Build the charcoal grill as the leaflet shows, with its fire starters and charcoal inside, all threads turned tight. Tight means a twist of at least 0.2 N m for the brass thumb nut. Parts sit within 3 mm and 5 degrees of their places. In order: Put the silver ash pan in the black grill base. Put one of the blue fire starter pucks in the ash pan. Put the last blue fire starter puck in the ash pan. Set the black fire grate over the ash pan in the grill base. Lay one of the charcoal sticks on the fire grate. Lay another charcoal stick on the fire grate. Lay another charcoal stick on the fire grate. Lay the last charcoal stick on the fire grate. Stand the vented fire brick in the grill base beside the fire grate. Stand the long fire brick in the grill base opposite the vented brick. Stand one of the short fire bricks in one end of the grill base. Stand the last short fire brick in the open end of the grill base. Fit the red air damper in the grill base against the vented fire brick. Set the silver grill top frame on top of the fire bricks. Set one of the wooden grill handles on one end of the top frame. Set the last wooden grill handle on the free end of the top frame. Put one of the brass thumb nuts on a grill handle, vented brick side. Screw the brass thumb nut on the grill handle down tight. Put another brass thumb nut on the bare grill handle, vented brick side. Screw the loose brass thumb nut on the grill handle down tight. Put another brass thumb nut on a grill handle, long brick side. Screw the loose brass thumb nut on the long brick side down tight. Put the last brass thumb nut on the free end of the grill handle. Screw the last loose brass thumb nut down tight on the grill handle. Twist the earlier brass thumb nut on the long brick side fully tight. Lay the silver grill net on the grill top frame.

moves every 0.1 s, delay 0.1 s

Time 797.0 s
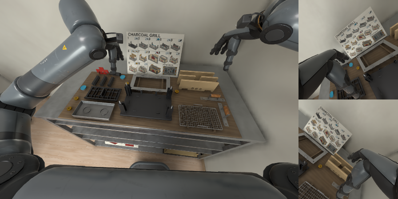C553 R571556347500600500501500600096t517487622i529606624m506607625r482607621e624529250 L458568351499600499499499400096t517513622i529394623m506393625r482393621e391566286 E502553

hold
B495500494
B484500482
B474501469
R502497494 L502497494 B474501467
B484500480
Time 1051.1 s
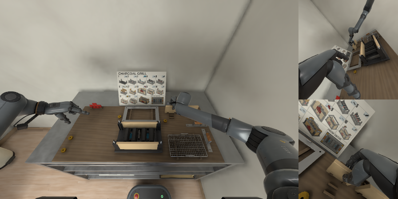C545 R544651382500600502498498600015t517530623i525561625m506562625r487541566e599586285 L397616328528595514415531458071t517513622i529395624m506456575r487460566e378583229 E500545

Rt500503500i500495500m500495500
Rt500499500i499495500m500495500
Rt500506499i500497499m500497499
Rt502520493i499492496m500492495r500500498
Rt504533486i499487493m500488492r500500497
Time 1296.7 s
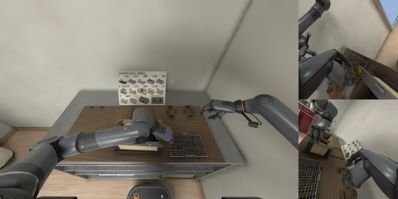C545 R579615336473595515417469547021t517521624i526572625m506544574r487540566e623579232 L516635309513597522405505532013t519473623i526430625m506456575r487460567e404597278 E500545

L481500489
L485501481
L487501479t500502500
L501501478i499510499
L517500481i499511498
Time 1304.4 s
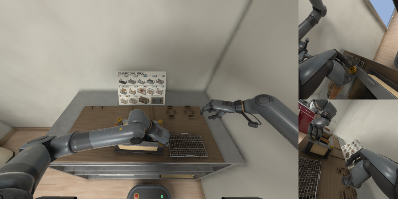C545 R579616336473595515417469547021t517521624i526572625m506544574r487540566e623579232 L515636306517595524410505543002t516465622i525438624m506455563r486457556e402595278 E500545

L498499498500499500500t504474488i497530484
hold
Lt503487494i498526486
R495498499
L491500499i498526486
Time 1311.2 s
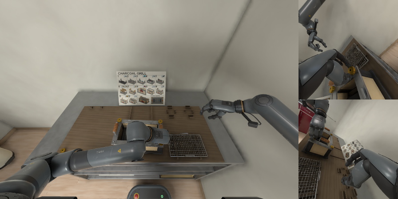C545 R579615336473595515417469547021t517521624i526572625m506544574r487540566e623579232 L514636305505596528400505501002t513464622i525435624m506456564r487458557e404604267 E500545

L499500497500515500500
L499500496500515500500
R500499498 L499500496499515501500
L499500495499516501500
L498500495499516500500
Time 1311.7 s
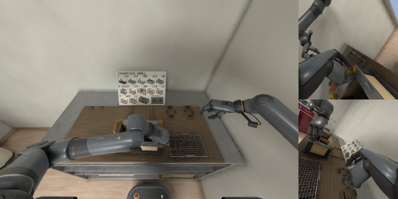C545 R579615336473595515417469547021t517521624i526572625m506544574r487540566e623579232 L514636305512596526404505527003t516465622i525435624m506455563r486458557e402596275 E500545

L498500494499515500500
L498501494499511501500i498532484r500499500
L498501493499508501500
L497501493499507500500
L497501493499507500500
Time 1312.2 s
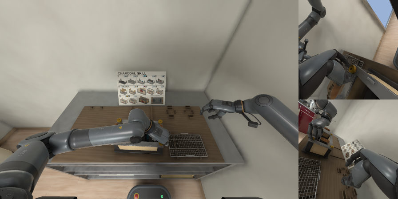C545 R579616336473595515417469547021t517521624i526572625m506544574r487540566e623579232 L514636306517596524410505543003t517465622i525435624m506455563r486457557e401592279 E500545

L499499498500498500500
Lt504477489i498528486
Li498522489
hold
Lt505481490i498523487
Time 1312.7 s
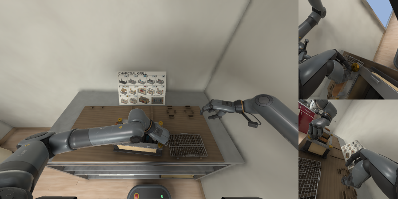C545 R579615337473595515417469547021t517521624i526572625m506544574r487540566e624579233 L515636306517596524409505542000t515452618i524447622m506455563r486457557e402593280 E500545

Lt506480490i498523487
Lt506481490
Lt505489495i499513493m500499498r500499498
Lt504498500i500502500
Lt502514506i501487507m500502512r501503511
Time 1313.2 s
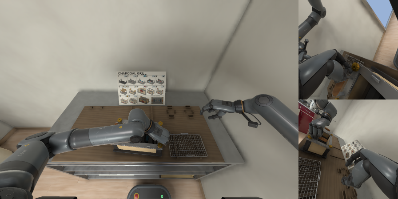C545 R579615336473595515417469547021t517521624i526572625m506544574r487540566e623579232 L515636306517596524409505542000t513448617i524454619m506454562r486456555e402592280 E500545

Lt502512506i501490507m500502513
Li501494505
Lt501517503i501492502r500500503
Lt502524502i501489500
Lt502531501i501485499
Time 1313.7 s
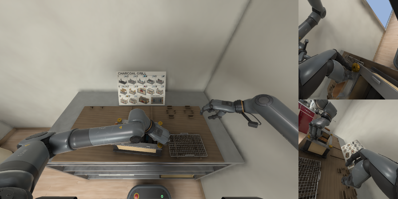C545 R579615337473595515417469547021t517521624i526572625m506544574r487540566e623579233 L515636306517596524409505542000t517464622i525440627m506456575r487460567e402593280 E500545

Lt501529500i501485499
L499500502t499523500i501492499
Lt499502500i500498499
Lt499491501
Lt499488501i500501499
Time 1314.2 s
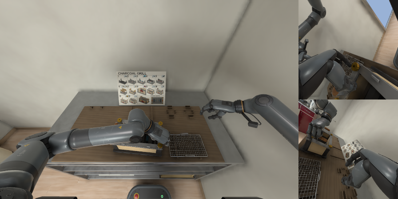C545 R579615336473595515417469547021t517521624i526572625m506544574r487540566e623579232 L514636306517596524409505542029t517487623i526428625m506456575r487460567e402592280 E500545

hold
Lt500496500
hold
hold
Le504511493
Le508522485
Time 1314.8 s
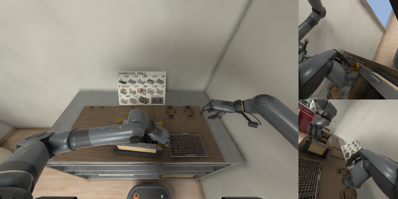C545 R579615336473595515417469547021t517521624i526572625m506544574r487540566e623579232 L514636306517596524409505542020t517479624i526428625m506456575r487460567e402594278 E500545

Le510525482
L500500500e509518487
Le505509494
hold
hold
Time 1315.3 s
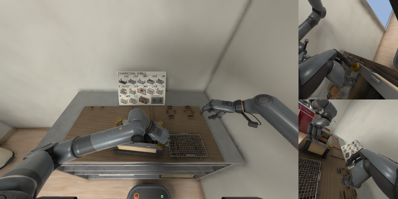C545 R579615336473595515417469547021t517521624i526572625m506544574r487540566e623579232 L514636306517596524409505542020t517479624i526428625m506456575r487460567e405602273 E500545

L500486499501500500500
L499472498
L495460501498498499500
L488456506495497499500
L473465514494497498500
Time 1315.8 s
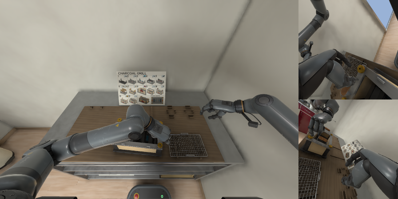C545 R579615336473595515417469547021t517521624i526572625m506544574r487540566e623579232 L513623306517596523409507540020t517479624i526428625m506456575r487460567e403597277 E500545

L459480520493496498500
L450490520494493498500e470488476
L447494517495491498500
L447496514496490497500
L447495512496490497500
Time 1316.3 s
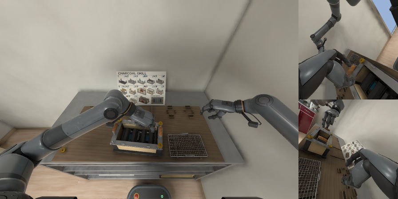C545 R579615336473595515417469547021t517521624i526572625m506544574r487540566e623579232 L490614314519597515405514528020t517479624i526428625m506456575r487460567e388590263 E500545

L446495511496490498500
L446496512496489498500
L446496511496489498500
L446495510497489498500
L445495510497489498500
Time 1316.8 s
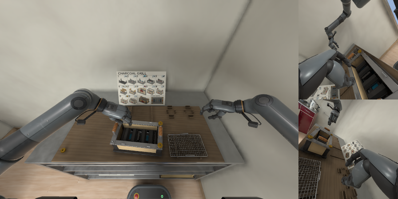C545 R579615336473595515417469547021t517521624i526572625m506544574r487540566e623579232 L461611319522597513403521508020t517479624i526428625m506456575r487460567e378581244 E500545

L445496509497490498500
L446496509497490498500
L446496509497489498500
L446496509497489498500
L445496508497490497500
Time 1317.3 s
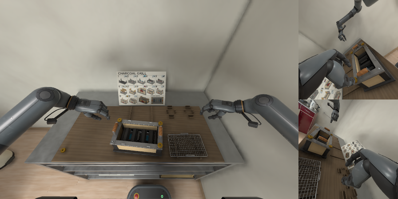C545 R579615336473595515417469547021t517521624i526572625m506544574r487540566e623579232 L432608323524596513404525488020t517479624i526428625m506456575r487460567e376579232 E500545

L445495508497490497500
L446496508497489498500
L448503508497488498500e499497497
L453511508497488498500e500499498
L468520505497490498500e502505498
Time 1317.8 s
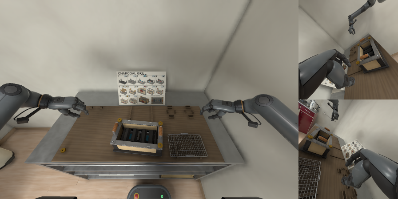C545 R579615336473595515417469547021t517521624i526572625m506544574r487540566e623579232 L403608327527595513410530467020t517479624i526428625m506456575r487460567e376579229 E500545

L485524502498493498500e503507496
L496517501499496499500
hold
L501501500
L501500499500500501500
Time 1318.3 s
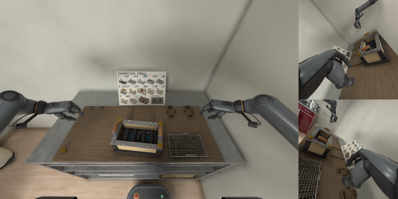C545 R579615336473595515417469547021t517521624i526572625m506544574r487540566e623579232 L397615328528595514415531458020t517479624i526428625m506456575r487460567e377581229 E500545

hold
hold
B499500500
B491500500
B476500500
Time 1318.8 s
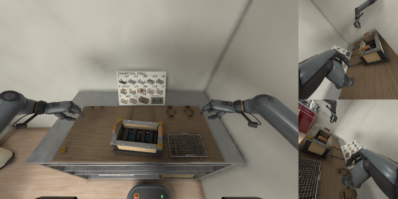C545 R579615336473595515417469547021t517521624i526572625m506544574r487540566e623579231 L397616328527595513414530458020t517479624i526428625m506456575r487460567e377581227 E500545

B461500499
B453500499
B455500499
B465500499
B482500500
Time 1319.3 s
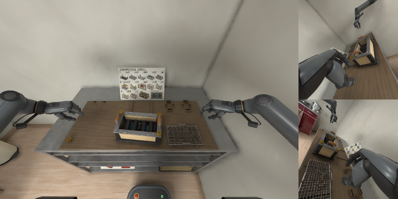C545 R579615337473595516417469547021t517521624i526572625m506544574r487540566e623579233 L397615329527595514414531459020t517479624i526428625m506456575r487460567e377581230 E500545

hold
hold
hold
hold
hold
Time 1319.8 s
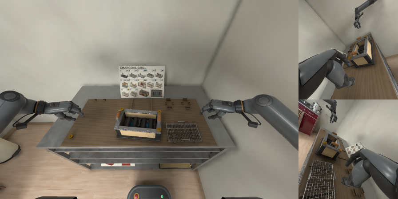C545 R579616336473595515417469547021t517521624i526572625m506544574r487540566e623579232 L397616328527595513414530458020t517479624i526428625m506456575r487460567e377581228 E500545

hold
hold
hold
hold
L494491498502500504500t500502500i500498500
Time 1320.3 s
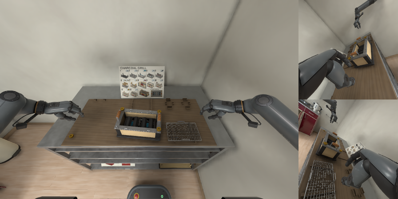C545 R579616336473595515417469547021t517521624i526572625m506544574r487540566e623579232 L397616328527595513414530458020t517479624i526428625m506456575r487460567e377581228 E500545

L487486496503500508500
L477505496504500509500t500502500i500498500
L470531497503500508500
L466544498503500508500
L465546498503500508500e503507499
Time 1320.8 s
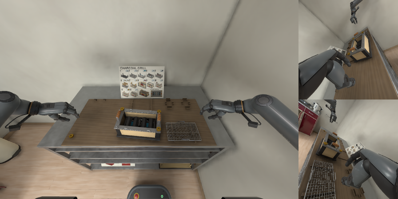C545 R579615337473595515417469547021t517521624i526572625m506544574r487540566e623579233 L386621327515597518411521460023t517481624i526426625m506456575r487460567e377582227 E500545

L466545497503500508500
L467544496503500509500
L468544496504500509500
L469543497503499508500
L475538498503499507500
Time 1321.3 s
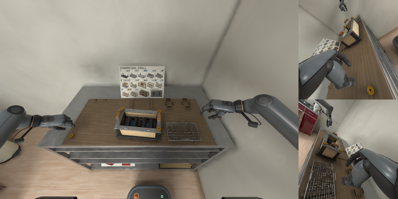C545 R579615336473595515417469547021t517521624i526572625m506544574r487540566e623579232 L367645325500597524409510461024t517481624i526426625m506456575r487460567e379587229 E500545

L484529499502500506500
L493516499
hold
hold
hold
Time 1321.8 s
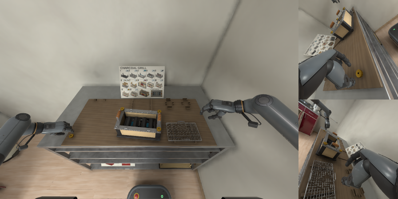C545 R579615336473595515417469547021t517521624i526572625m506544574r487540566e623579232 L361655324494596526408505461024t517481624i526426625m506456575r487460567e381590230 E500545

hold
hold
hold
hold
L499508499
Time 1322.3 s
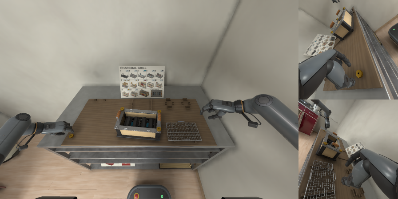C545 R579615336473595515417469547021t517521624i526572625m506544574r487540566e623579232 L361655324494596526408505461024t517481624i526426625m506456575r487460567e381590230 E500545

L499516499501500501500
L499520500
L499518500
L500513500
L501508500
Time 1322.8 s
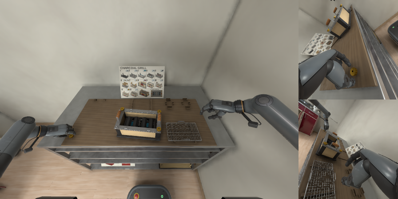C545 R579615336473595515417469547021t517521624i526572625m506544574r487540566e623579232 L361664324493596527408505461024t517481624i526426625m506456575r487460567e383593232 E500545

L501503500
hold
Lt500497500i500502500
Lt500495500i500504500
Lt500495500i500504500
Lt500496500i500504500
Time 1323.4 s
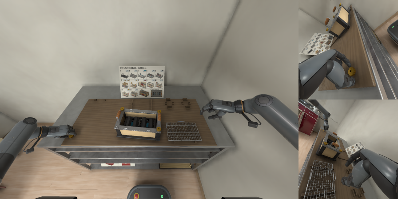C545 R579615336473595515417469547021t517521624i526572625m506544574r487540566e623579232 L361665324493596527408505461019t517478624i526429625m506456575r487460567e383594233 E500545

Lt500496500i500504500
Lt500496500i500504500
Lt500496500i500504500
Lt500496500i500505500
Lt500499500i500501500
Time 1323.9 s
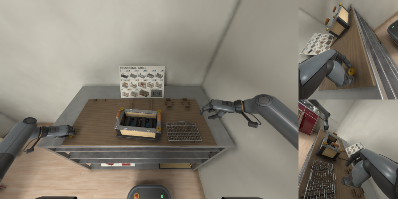C545 R579615336473595515417469547021t517521624i526572625m506544574r487540566e623579232 L361665324493596527408505461012t517473624i525434625m506456575r487460567e383593233 E500545

Lt501495499i500505499m500500498r500500499
Lt501491497i499508497m500500497r500500497
Lt501490497i499509497
Lt501489497i499511497m500500497r500500497
Lt502490498m500500497r500500497
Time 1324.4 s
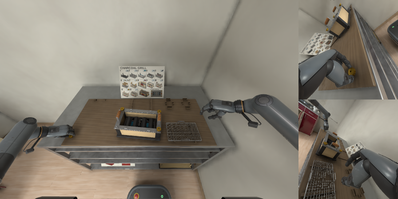C545 R579615336473595515417469547021t517521624i526572625m506544574r487540566e623579232 L361665324493596527408505461009t516472623i525435625m506456572r487460564e383594233 E500545

Lm500500497r500500497
Lt503490498m500500497r500500497
hold
L500498500m500500497r500500497
L503486500500502500500e495492497
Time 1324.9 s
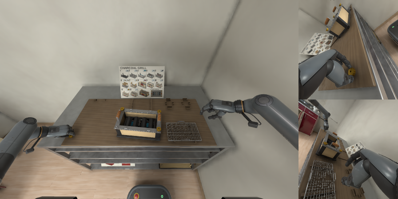C545 R579615336473595515417469547021t517521624i526572625m506544574r487540566e623579232 L361665324493596527408505461009t516472623i525436625m506456568r487460560e383593233 E500545

L508473500500505500500m500500497r500499498e492487494
L521468500500506500500
L534471501500507499500
L543475502500508499500t503489498m500499498r500499499
L547479502500508499500
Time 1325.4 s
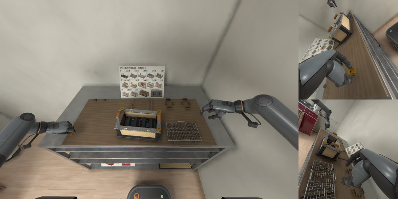C545 R579615337473595515417469547021t517521624i526572625m506544574r487540566e623579233 L372651325496596528405505470009t516472623i525436625m506456565r487459558e380589227 E500545

L548482502499507500500
L548482502499507500500e497495497
L548482502500507499500e497495500
L548482502500507499500
L548482502500508499500
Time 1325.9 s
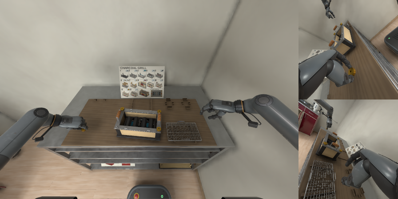C545 R579615336473595515417469547021t517521624i526572625m506544574r487540566e623579232 L398642326500596527402505483010t516472624i525436625m506455563r487458557e379586226 E500545

L548482502500508499500
L548482502500507499500
L548482502500507500500
L548482502500507500500
L548482502500507499500
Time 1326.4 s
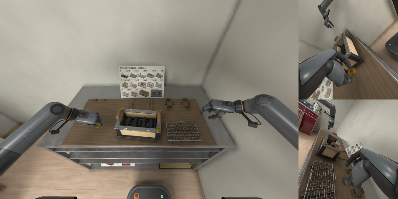C545 R579615336473595515417469547021t517521624i526572625m506544574r487540566e623579232 L424632328503596526400504497010t516472624i525436625m506455563r487458557e379586233 E500545

L548484502500508499500
L546488502500508499500
L533502502500507499500
L517514501500506500500
L506513500
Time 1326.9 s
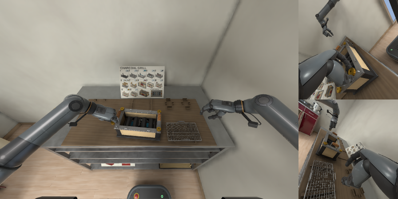C545 R579615336473595515417469547021t517521624i526572625m506544574r487540566e623579232 L445628329508596525401505510010t516472624i525435625m506455563r487458557e381590243 E500545

hold
hold
hold
hold
L500500500
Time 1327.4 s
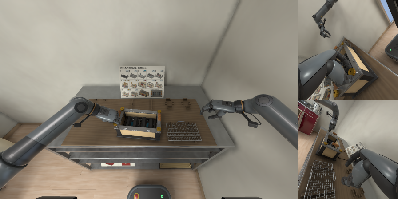C545 R579615336473595515417469547021t517521624i526572625m506544574r487540566e623579232 L446631329508596525401505511010t516472624i525435625m506455563r487458557e382590244 E500545

Lt504489497r500499500
hold
hold
L500501499
L500503498499500500500
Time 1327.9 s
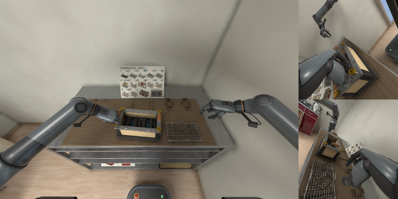C545 R579615336473595515417469547021t517521624i526572625m506544574r487540566e623579232 L446631329508596525401505511010t517472624i525435625m506455563r486457557e382590244 E500545

L500504498
L499504499
L500505500
L500505500
L500504500500500501500
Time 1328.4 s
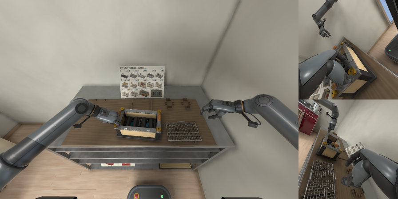C545 R579615336473595515417469547021t517521624i526572625m506544574r487540566e623579232 L446633329508597524401505511010t517472624i525435625m506455563r486457557e382591243 E500545

L500504500
L500504500
L500500500
L500499499
L500500500
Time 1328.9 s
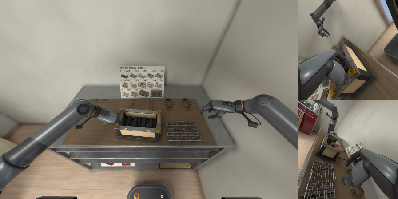C545 R579615337473595515417469547021t517521624i526572625m506544574r487540566e623579233 L446634329507597525401504511010t517472623i525435625m506455563r486457557e382591244 E500545

hold
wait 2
Lt502491498i499509497
Lt501496499i500504499
Lt500501500i500499500
Li500499500
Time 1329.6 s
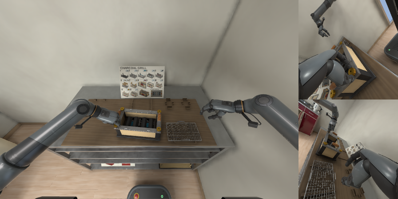C545 R579615336473595515417469547021t517521624i526572625m506544574r487540566e623579232 L446634329507597524401504511012t517474624i525434625m506455563r486457557e382591243 E500545

Lt500501500i500498500
Lt500502500i500498500
Lt500504500i500496500
hold
Lm500501505r500502504
Lm500500506r500502506
Lm500500506r500502507
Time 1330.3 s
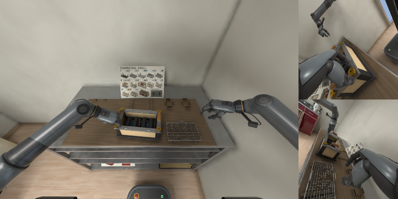C545 R579615336473595515417469547021t517521624i526572625m506544574r487540566e623579232 L446634329507597524401504511018t517477624i526430625m506456567r487459560e382591243 E500545

L500501500500500499500m500500506r500501505
L500503501501500499500m500500505r500501504
L502503507501500499500m500501504
L504501513
L499500516m500500502
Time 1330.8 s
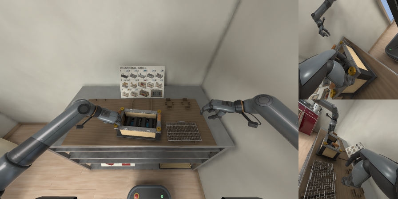C545 R579615337473595515417469547021t517521624i526572625m506544574r487540566e623579233 L447635332509596525401506512018t517478624i526430625m506456574r487460566e384592246 E500545

L488500514m500500501
L486500502
L491500486
L492500477
L489500475
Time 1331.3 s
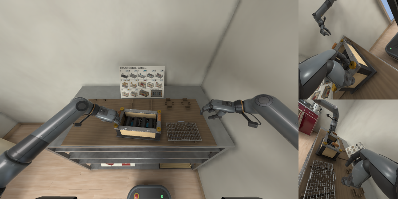C545 R579616336473595515417469547021t517521624i526572625m506544574r487540566e623579232 L442635329509596525401506511022t517478624i526421626m506456575r487460566e382591242 E500545

L501500476i499509499
L521500480i499512498
L526501495
L518500514i500501500
L512500523i500498501
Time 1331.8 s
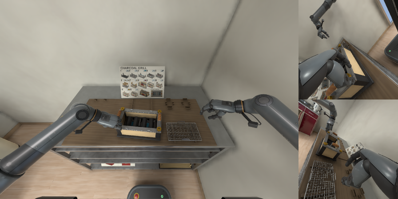C545 R579615337473595515417469547021t517521624i526572625m506544574r487540566e624579233 L449635327508596525401505511023t519484624i525432624m506456575r487460566e383591242 E500545

L512500525
R501501500 L499500522t497490499
L478500518t499489499
R501499499 L473500504t500496500
R498498500 L482499486t501500500
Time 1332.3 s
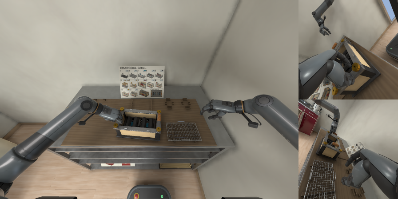C545 R579616336473595515417469547021t517521624i526572625m506544574r487540566e623579232 L444635334508596525401506511016t516475623i526430625m506456575r487460566e383592247 E500545

R498499500 L488500477t501502500
L489501476
L501501478t500501500i499510498
R498499499 L521500481i499512498
L526500495
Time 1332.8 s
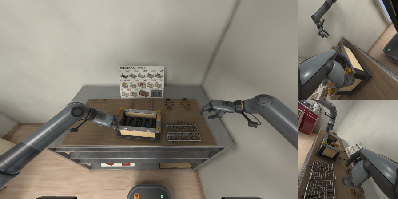C545 R579615337473595515417469547021t517521624i526572625m506544574r487540566e623579233 L445635324508596525401506511017t517477623i526431624m506456575r487460566e381590238 E500545

L517500513i500500501
R502501501 L512500523i500498501
L513500525
L500500523t497491499
R502500500 L478500519t499490499
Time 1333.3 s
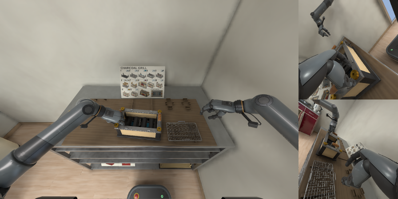C545 R579615336473595515417469547021t517521624i526572625m506544574r487540566e624579232 L450635333508596525401506511020t517480624i526430625m506456575r487460566e385593248 E500545

L473500504t500496500
L482500486t501500500
R498499499 L488500477
R499500500 L489501476
R499500500 L501501477t500501500i499510498
